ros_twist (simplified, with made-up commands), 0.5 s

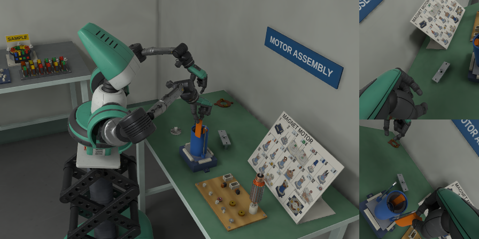R 418 -123 269, 5 -9 -100, 82 57 -1, 0, tips 15 38 124, 16 57 125, 7 45 63, -10 43 56, -22 42 50. L 478 182 242, 0 -1 -100, -91 42 0, 8, tips 15 -31 124, 15 -63 126, 7 -44 74, -10 -40 66, -22 -39 59. Base. Camera 75 -1472 1161, 16 83 -54, 99 -17 3

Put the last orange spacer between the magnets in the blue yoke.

right_twist: {linear: {x: -0.016, y: 0.094, z: 0.014}, angular: {x: 0.00, y: 0.00, z: -0.60}}
right_gripper: {position: 0.000}
right_thumb: {thumb_x: 0.000, thumb_y: 0.000, thumb_z: 0.000}
right_index: {index_x: 0.000, index_y: 0.000, index_z: 0.000}
right_middle: {middle_x: 0.000, middle_y: 0.000, middle_z: 0.000}
right_ring: {ring_x: 0.000, ring_y: 0.000, ring_z: 0.000}
right_little: {little_x: 0.000, little_y: 0.000, little_z: 0.000}
left_twist: {linear: {x: 0.000, y: 0.000, z: 0.000}, angular: {x: 0.00, y: 0.00, z: 0.00}}
left_gripper: {position: 0.007}
left_thumb: {thumb_x: 0.000, thumb_y: 0.000, thumb_z: 0.000}
left_index: {index_x: 0.000, index_y: 0.000, index_z: 0.000}
left_middle: {middle_x: 0.000, middle_y: 0.000, middle_z: 0.000}
left_ring: {ring_x: 0.000, ring_y: 0.000, ring_z: 0.000}
left_little: {little_x: 0.000, little_y: 0.000, little_z: 0.000}
cmd_vel: {linear: {x: 0.000, y: 0.000}, angular: {z: 0.000}}
